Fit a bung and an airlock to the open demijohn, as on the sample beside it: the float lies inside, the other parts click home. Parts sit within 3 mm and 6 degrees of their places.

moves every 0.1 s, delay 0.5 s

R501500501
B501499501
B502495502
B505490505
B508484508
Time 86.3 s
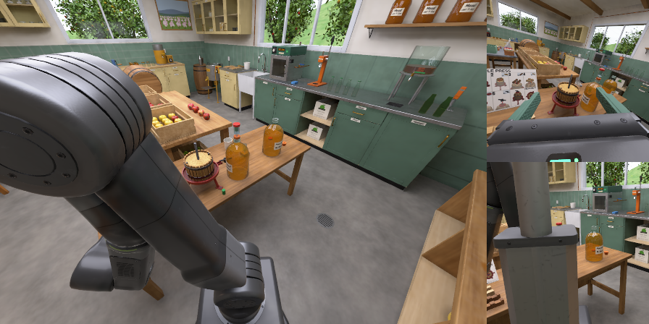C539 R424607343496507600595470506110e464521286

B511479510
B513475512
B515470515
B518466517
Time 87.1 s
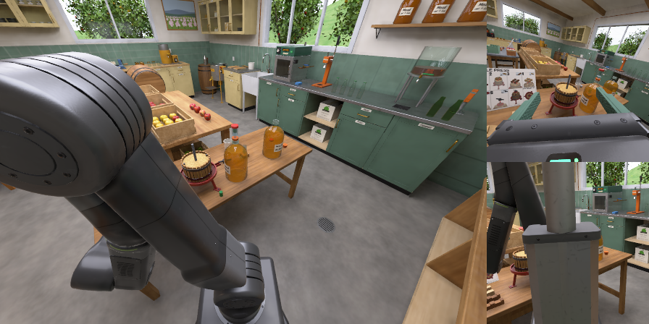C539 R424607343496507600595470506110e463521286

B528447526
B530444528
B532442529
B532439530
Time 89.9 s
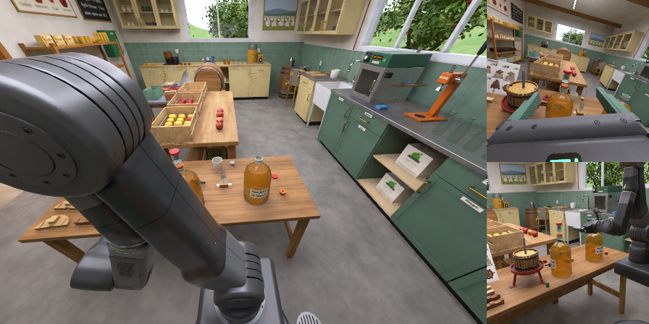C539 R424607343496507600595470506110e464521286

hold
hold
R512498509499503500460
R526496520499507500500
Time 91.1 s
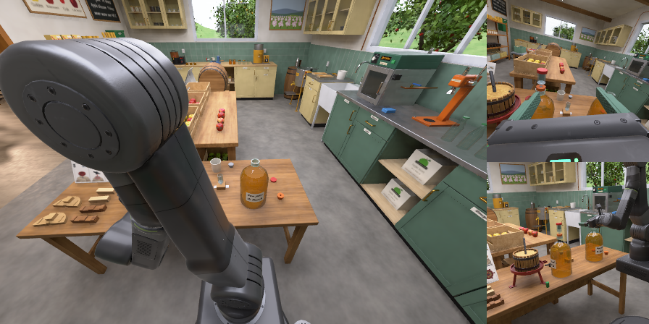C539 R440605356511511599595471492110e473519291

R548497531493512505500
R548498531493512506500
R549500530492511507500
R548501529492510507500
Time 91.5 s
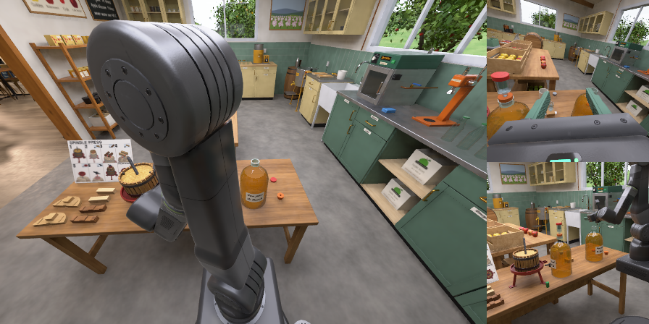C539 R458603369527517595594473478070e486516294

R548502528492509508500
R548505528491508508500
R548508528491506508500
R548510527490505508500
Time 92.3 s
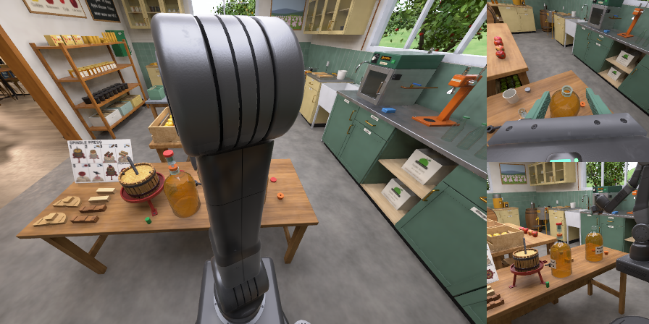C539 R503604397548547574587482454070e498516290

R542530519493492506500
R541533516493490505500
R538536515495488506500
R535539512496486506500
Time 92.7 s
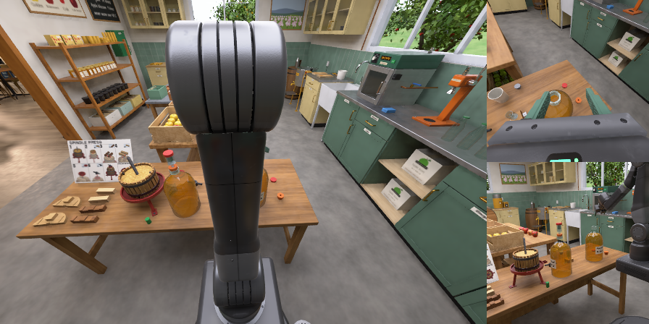C539 R520609406545560566587485454070e498516298

R532541509497485506500
R529542508499485505500
R525544507500485504500
R522547506500484504500
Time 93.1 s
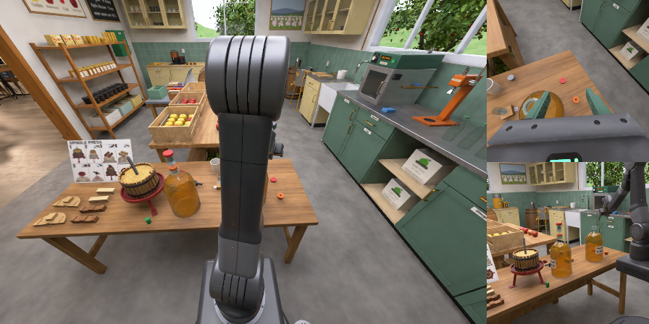C539 R541624415530572562594489466070e504519313

R519550505500485503500
R514552504500486502500
R506553504499487501500
R501554504498488499500
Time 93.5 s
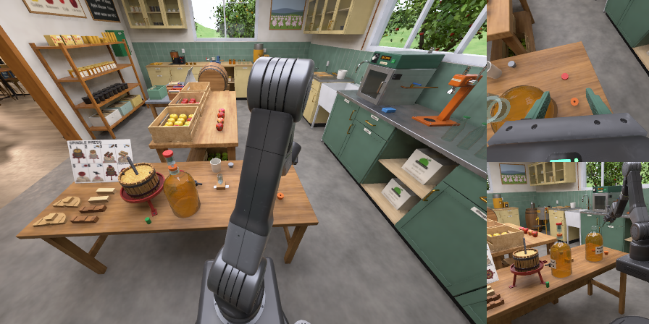C539 R553640419512576563599496486070e518526330

R496554504498490499500
R491552505497491499500
R492544503498493499500
R494534501499496499500
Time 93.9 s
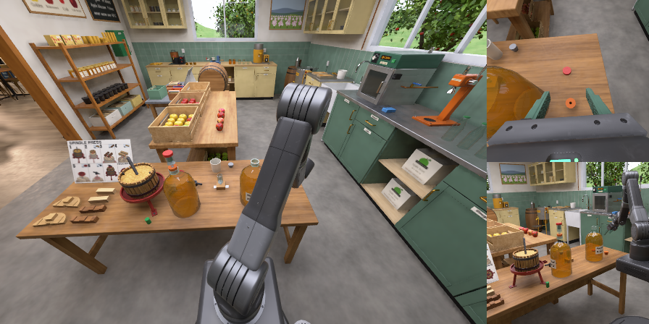C539 R561662422494577564600501508070e536540345

R497519499
hold
hold
hold
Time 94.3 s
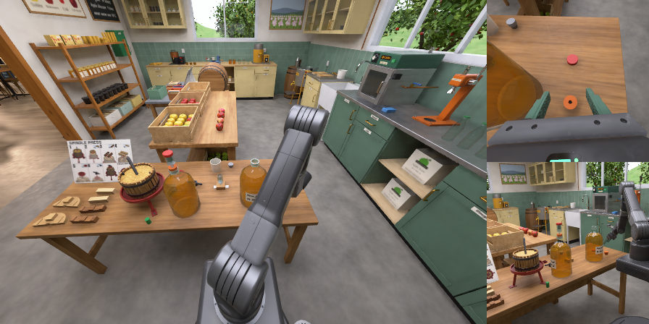C539 R560686424484579559597501525070e546557359

hold
hold
R499498499
hold
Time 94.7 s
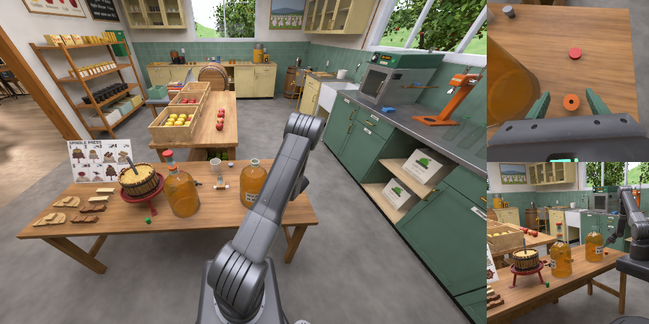C539 R559695424483580558596500528070e547564364

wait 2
R500510499
R502521498
R502526498
R502524498500500499500
R501519498
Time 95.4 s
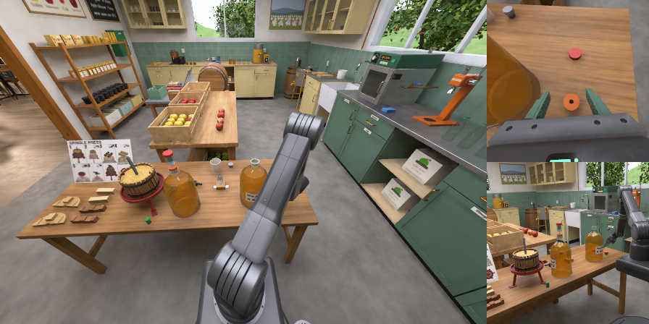C539 R559695424483580558596500528070e547564364

R500513499
R500507499
R499503499
hold
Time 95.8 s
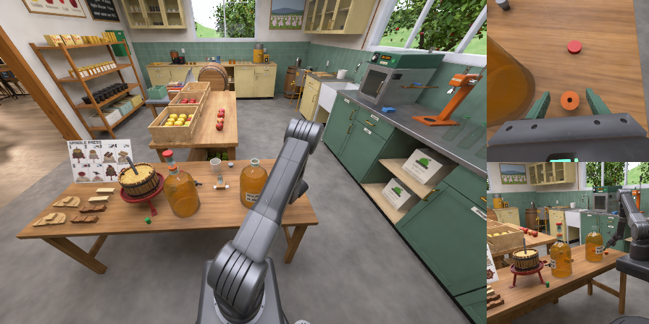C539 R560704424483580558596500528070e549570367

hold
hold
R500499499500500500460
R500499499500500500460
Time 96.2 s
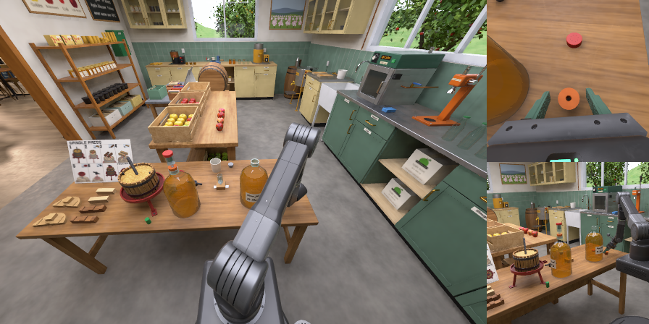C539 R560709424483580558596500528070e550576370

R499499499500500500460
hold
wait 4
R500499500500500500460
R499500499500500500460
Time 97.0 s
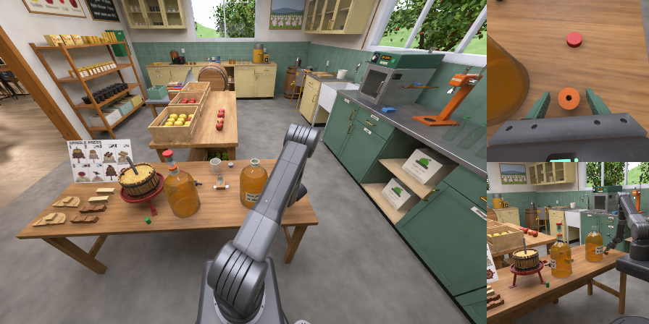C539 R560709423483580557596500528070e550576370

hold
R499500499
R499493499
R499482499
R498467499500499500500
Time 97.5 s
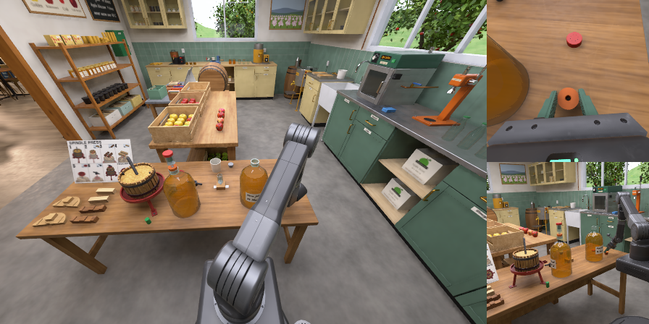C539 R560709424483580557596500528041e550576370

R497456499500498500500
R495449499
R494446498501498500500
R492446497
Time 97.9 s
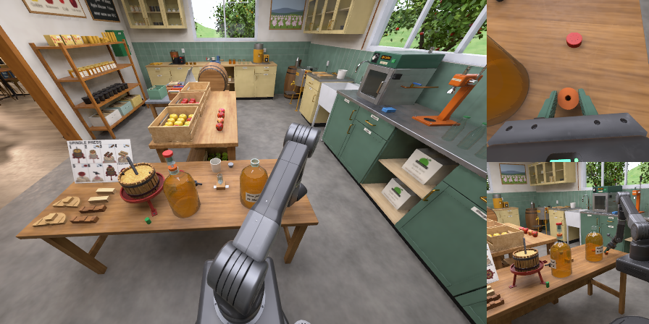C539 R560709424483580557596500528040e550575370

R491446497
R489446496
R487447495500501501500
R484448494
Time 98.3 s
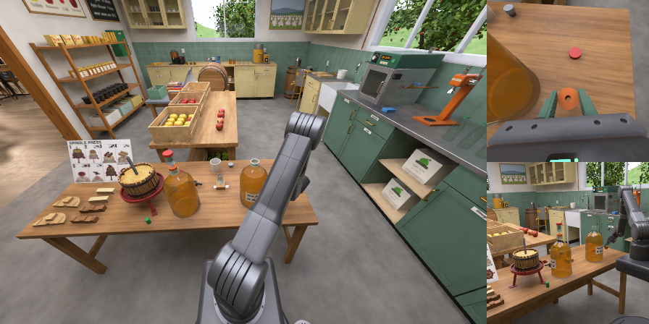C539 R559691424483580557596500529040e547561361

R480449493500501500500
R477450492500501500500
R474452491500502500500
R471455490500502501500
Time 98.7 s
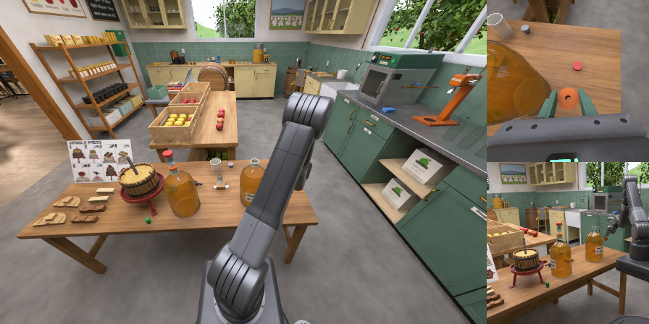C539 R555668422482580557595499531040e540544348

R467458489500502501500
R462463489500502500500
R458470489
R459481492500501501500
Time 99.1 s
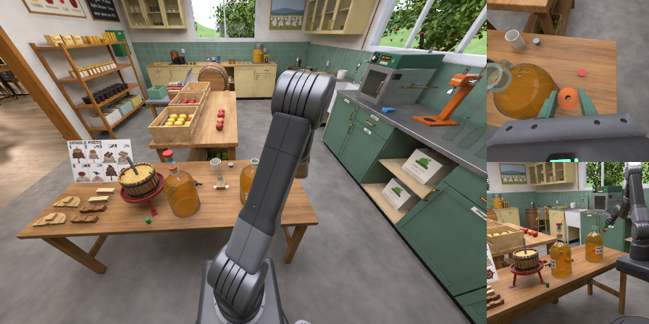C539 R549649420483580558596500529040e530531334

R464491496500501501500
R475498499
R488500499
hold
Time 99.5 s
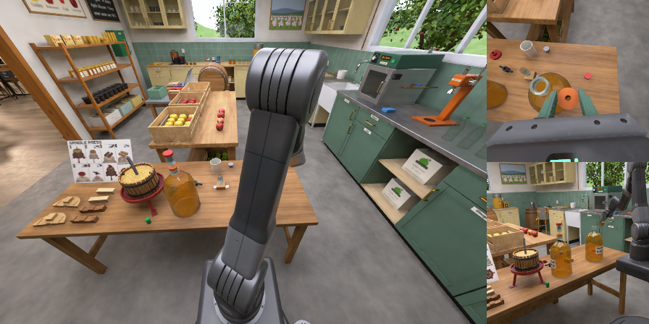C539 R536630416485580558597500525040e516521318

hold
hold
hold
R500500500
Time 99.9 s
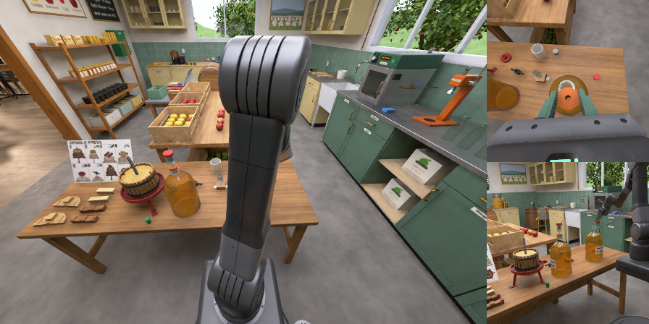C539 R519623413486580558597500523040e509519312

hold
hold
R500500499
hold
hold
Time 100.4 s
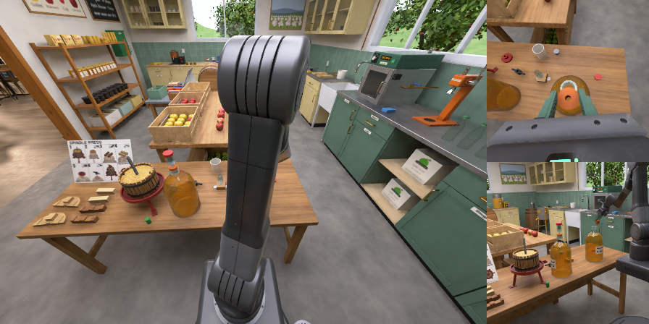C539 R518623413485580558597500524040e509519311

R498501506
R497504512
R496507514
R496508513501501499500
R497509511
R498509507500500500500
R499508503
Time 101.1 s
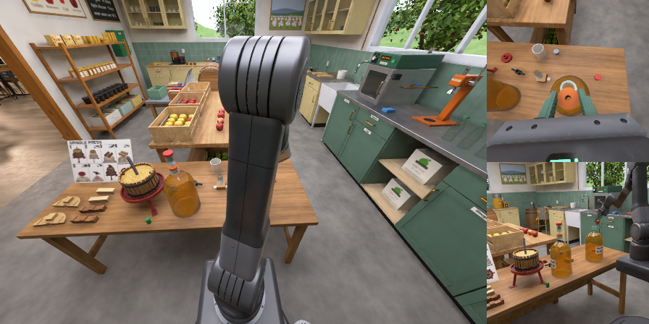C539 R518624414486580558597500524040e509519313

R499506500
R499508499
R499510499
R500510499
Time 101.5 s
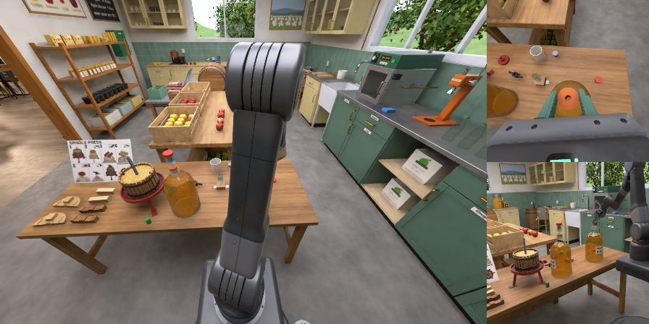C539 R517627420487580559597500523040e510521319

R500508499
R500506499
R500505499
R500505499
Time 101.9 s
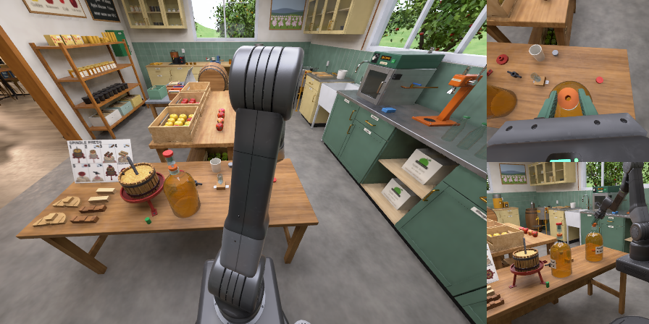C539 R517631421486580558597500523040e511522323

hold
hold
R500502499
R500499499
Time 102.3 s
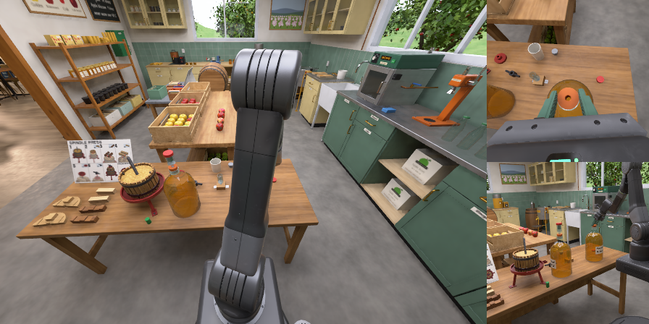C539 R517635421486580558597500523040e512523325

hold
hold
hold
R500500499
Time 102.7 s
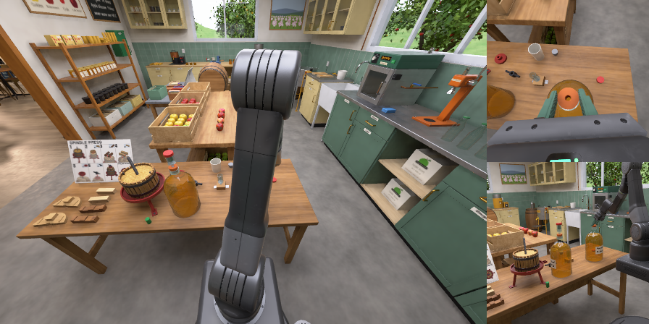C539 R517635421486580559597500523040e512523325

hold
hold
hold
R500500499500500500525
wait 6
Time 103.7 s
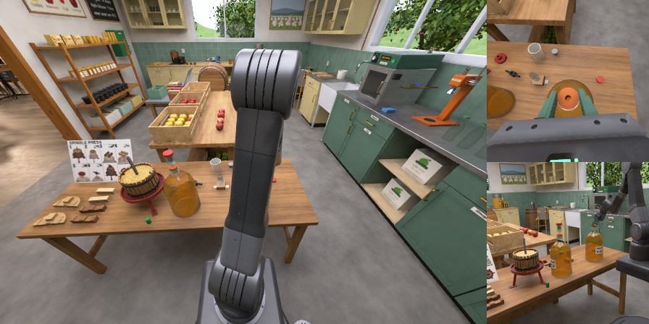C539 R517635421486580559597500523040e512523325

hold
R498494502
R496485506500499500500
R489482515501496500500
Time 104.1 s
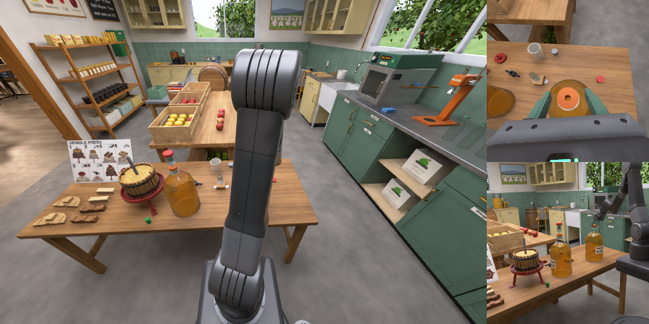C539 R517635421486580558597500523065e511523325

R477486527501492500500
R466496534501490500500
R460507533500489500500
R457516527500490501500
R457522522501491501500
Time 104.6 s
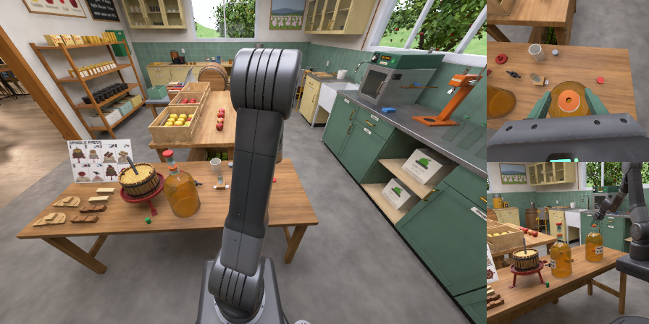C539 R516632423486580558597500524065e511522324

R458527518502492501500
R459531515502493501500
R461535511501494501500
R464538508501495500500
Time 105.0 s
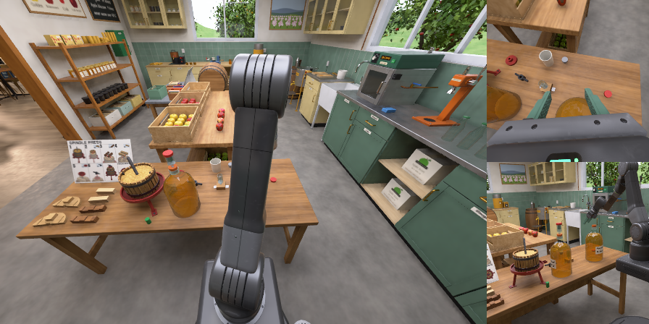C539 R503630435478580556593499537065e510526332

R467540505501496500500
R468541503501497500500
R470541502501498501500
R473541501500498501500
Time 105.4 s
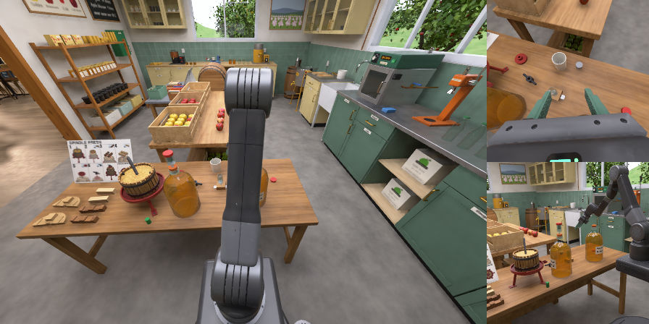C539 R485642444471579554588500548065e504533347

R480538501
R488531500
R494521499501500499500
hold
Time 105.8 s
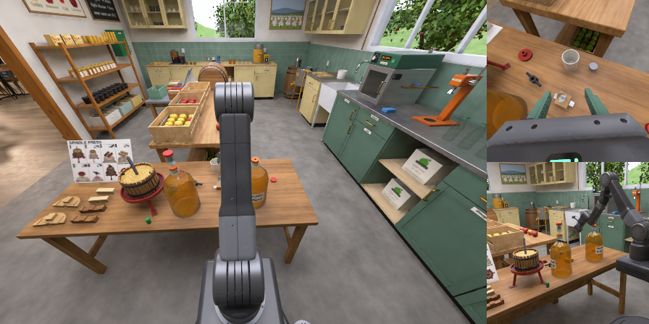C539 R470659447467578553585500553065e494543359

R500501499
hold
hold
R502512500
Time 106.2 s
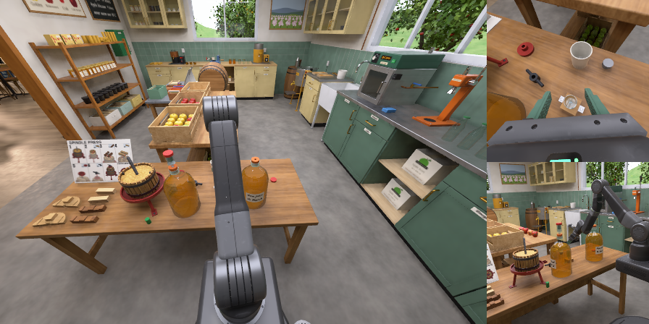C539 R462674448465578552583501555065e484553369

R504525500500499501500
R504530500
R503528499
R501522499
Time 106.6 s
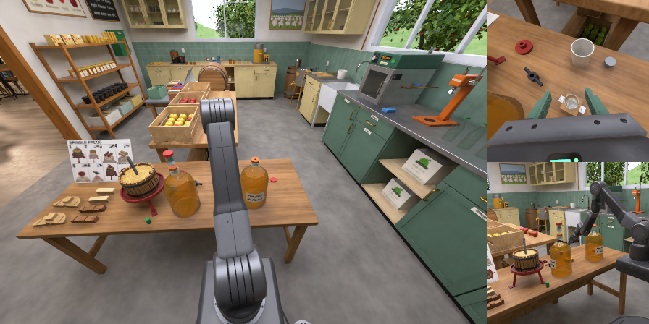C539 R461678448466578552583500555065e483555370

R501515499
R501508499
R500504499
R500501499
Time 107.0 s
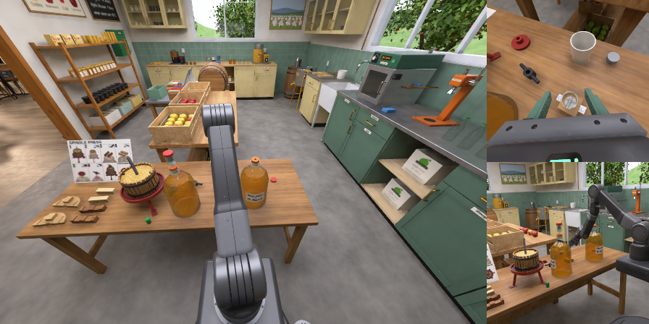C539 R462687448465578552583501556065e482561374

hold
hold
hold
hold
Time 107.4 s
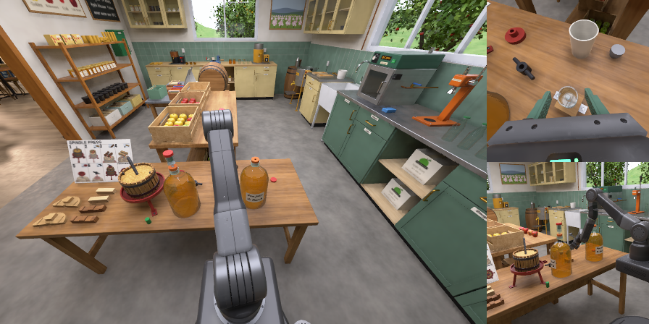C539 R462694448464578552583501556065e480567378

R501499499
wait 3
R500499499500500500460
R500499499500500500460
R500499499500500500460
R500499499500500500460
R500499499501500500463
hold
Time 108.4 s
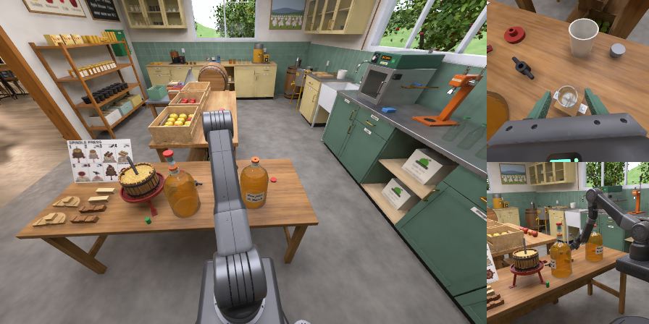C539 R462695448465578552583500556065e480567378

R500493499500500500500
R501481499
R501467499
R499456500
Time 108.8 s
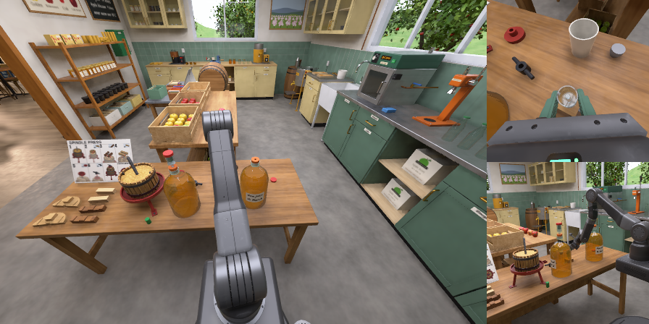C539 R462695448465578552583501556036e480567378

R502450498
R510448494
R517449491
R521451488
